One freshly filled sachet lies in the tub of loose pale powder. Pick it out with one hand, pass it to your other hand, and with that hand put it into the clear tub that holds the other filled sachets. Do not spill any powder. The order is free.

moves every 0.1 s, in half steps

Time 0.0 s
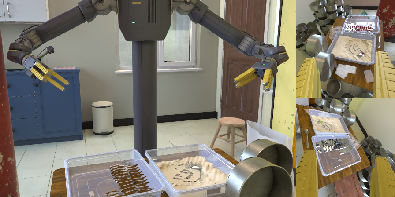C511 R409534511579549462481461410110e339488615 L608541528431551449441501581110e646499644

hold
Le508486497
Le521466495
Le528454491
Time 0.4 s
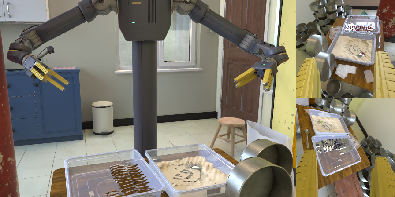C511 R409534511579549462481461410110e339488615 L608541528431551449441501581110e648496644

Le527452489
Le525452488
Le521456487
Le519458485
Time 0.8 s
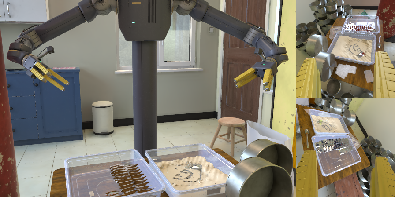C511 R409534511579549462481461410110e339488615 L608541528431551449441501581110e653486641

Le517460485
Le514462485
Le512466484
Le511468486
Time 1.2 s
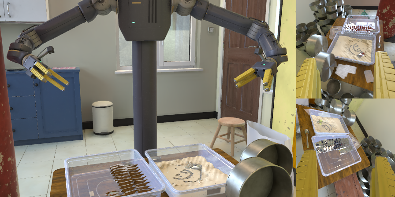C511 R409534511579549462481461410110e339488615 L608541528431551449441501581110e657478638

Le509470484
Le508472486
L500500500500500500460e508474486
L493506499500496500460
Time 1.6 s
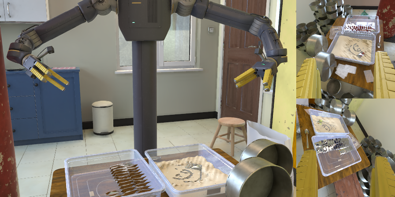C511 R409534511579549462481461410110e339488615 L608541528431551448440502580110e658472635

L480516498501492501460
L460534495503484500500e492530506
L443550490504474501463
L437556490504468501500
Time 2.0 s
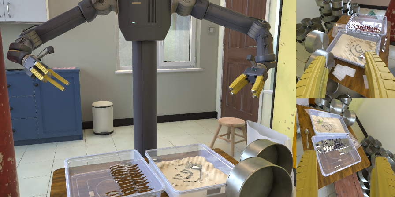C511 R409534511579549462481461410110e339488615 L599550527439552440430499571073e657476635

L437556490506466500500
L442550492504468501500
L450542491503472500500
L459540494503476500500e488494437
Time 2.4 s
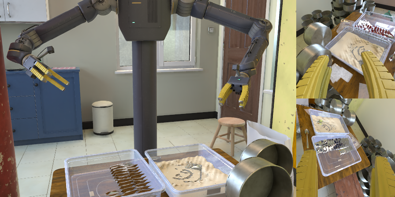C511 R409534511579549462481461410110e339488615 L587559525453553430416497554068e655477625

L460542493504474498500e482512444
L450556494507468501500e469534443
L446560490507464501500
L445560492506462500500
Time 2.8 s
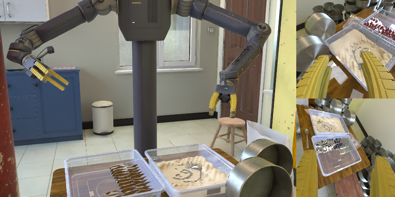C511 R409534511579549462481461410110e339488615 L576571523470556423406494533068e649483613

L449558493506460500500
L452556493506460500500
L455556493507462501500
L459552491507462501500
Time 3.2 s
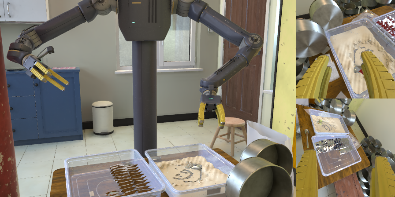C511 R409534511579549462481461410110e339488615 L567581522489559420401493509068e636498605

L460550493506460500500
L462550494506460500500
L467548494506460500500
L473546494507462501500
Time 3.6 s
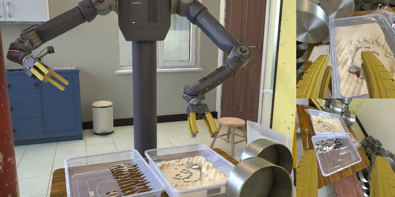C511 R409534511579549462481461410110e339488615 L560592520512562423402493480068e620512599

L473544494507462501500
L476544494506460500500
L479542493506460500500
L483540495506462500500e423530477
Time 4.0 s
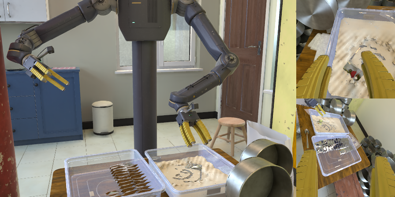C511 R409534511579549462481461410110e339488615 L554603519534566433414494449068e603522595

L487538496504462501500e426524476
L490534496504462501500e426522479
L491534497507462501500e425520481
L493532496507462501500
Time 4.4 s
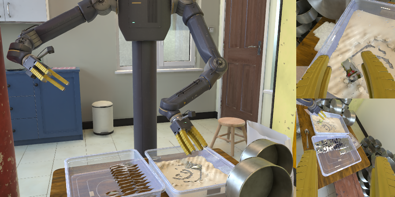C511 R409534511579549462481461410110e339488615 L552609518549568446429495430068e587527590

L497530494507462501500e423520494
L501530496506462503500e422524506
L506528497504464501500e422522509
L507522498506470500500e431516506
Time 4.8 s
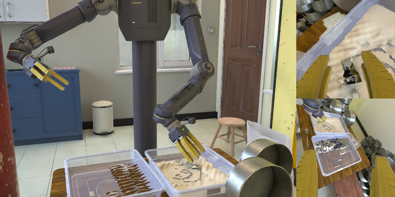C511 R409534511579549462481461410110e339488615 L552616517561571465452498412068e570531590

L506516497503476500500e443508501
L504512501503484500500
L503506500500492500500
hold
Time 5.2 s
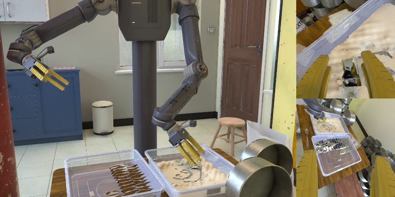C511 R409534511579549462481461410110e339488615 L554619517565572475464500407068e561532590

L500500500500500500500
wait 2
L500500497
L503504497
L506508497
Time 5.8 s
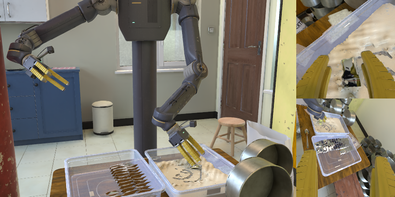C511 R409534511579549462481461410110e339488615 L554619516565572475464500407068e561532590

L507510498
L506510497
L506510497
L506510497
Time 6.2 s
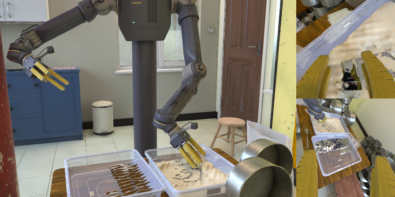C511 R409534511579549462481461410110e339488615 L555621516565572475464500407068e559532590

L506510497
L504510498
L506510497
L506510497
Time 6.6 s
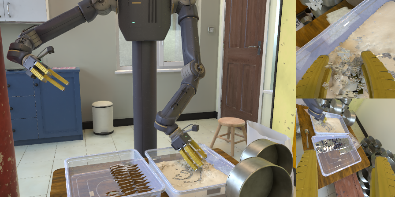C511 R409534511579549462481461410110e339488615 L556623515565572475464500407068e557532589

L506508497
L506508500
L506510500e487504505
L504510498e483504506
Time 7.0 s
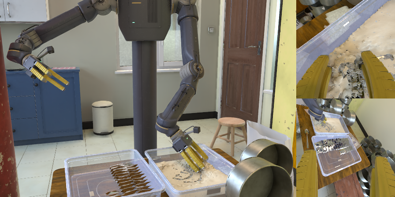C511 R409534511579549462481461410110e339488615 L557625515565572475464500407067e555532589

L503508500
hold
L500500500
hold
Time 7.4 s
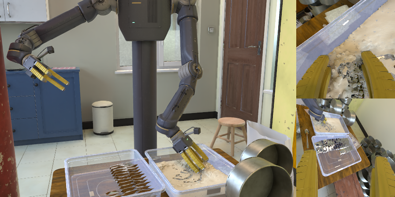C511 R409534511579549462481461410110e339488615 L557626515565572475464500407067e554532590

hold
hold
hold
hold
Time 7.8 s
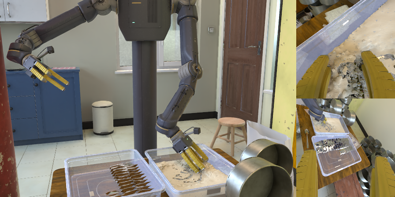C511 R409534511579549462481461410110e339488615 L557626515565572475464500407068e554532590

hold
hold
L501500501500500500460
L501500501500500500460
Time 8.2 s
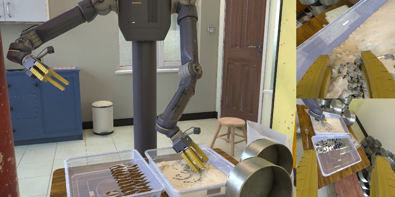C511 R409534511579549462481461410110e339488615 L557626515565572475464500407068e554532590

L501500501500500500460
hold
L500500500500500500460
L500502500500500500490
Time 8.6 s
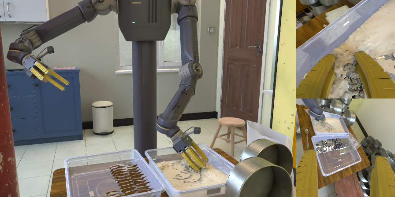C511 R409534511579549462481461410110e339488615 L558626515565572475464500407037e554532590

L500502500500500500490
L500502500500500500490
hold
hold
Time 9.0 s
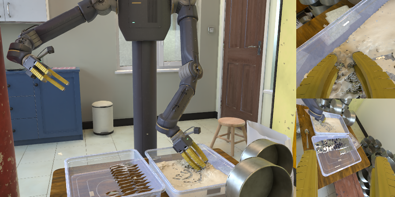C511 R409534511579549462481461410110e339488615 L558626515565572475464500407028e554532590

hold
hold
hold
hold
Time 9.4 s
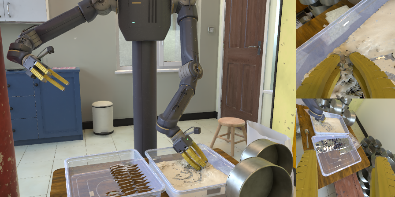C511 R409534511579549462481461410110e339488615 L558626515565572475464500407017e554532590

hold
hold
hold
hold
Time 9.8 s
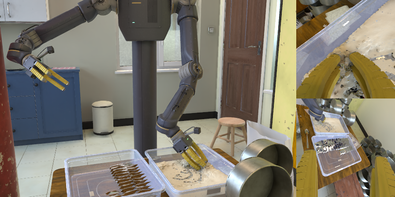C511 R409534511579549462481461410110e339488615 L558626515565572475464500407017e554532590

hold
hold
hold
hold
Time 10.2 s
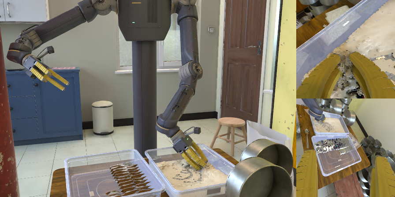C511 R409534511579549462481461410110e339488615 L558626515565572475464500407017e554532590

hold
hold
hold
hold
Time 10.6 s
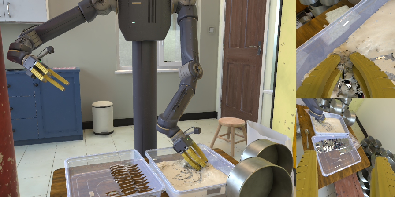C511 R409534511579549462481461410110e339488615 L558626515565572475464500407017e554532590

hold
hold
hold
hold
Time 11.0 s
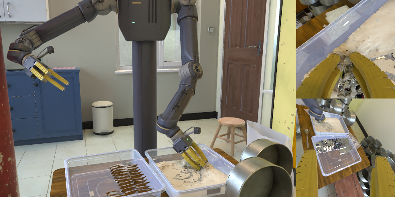C511 R409534511579549462481461410110e339488615 L558626515565572475464500407017e554532590

hold
hold
hold
hold
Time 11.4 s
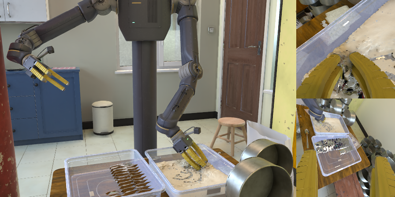C511 R409534511579549462481461410110e339488615 L558626515565572475464500407017e554532590

hold
hold
hold
hold
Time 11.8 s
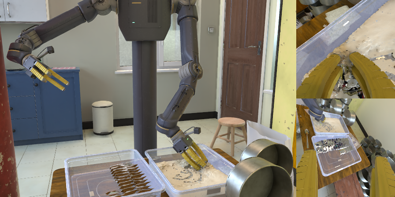C511 R409534511579549462481461410110e339488615 L558626515565572475464500407017e554532590

hold
hold
hold
hold
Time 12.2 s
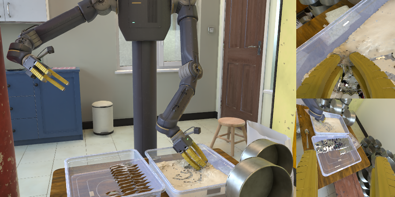C511 R409534511579549462481461410110e339488615 L558626515565572475464500407017e554532590

hold
hold
hold
hold
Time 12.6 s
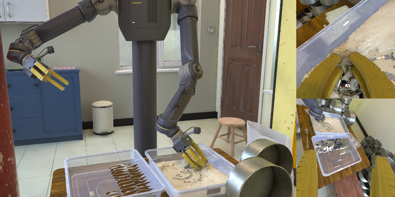C511 R409534511579549462481461410110e339488615 L558626515565572475464500407017e554532590

hold
hold
hold
hold
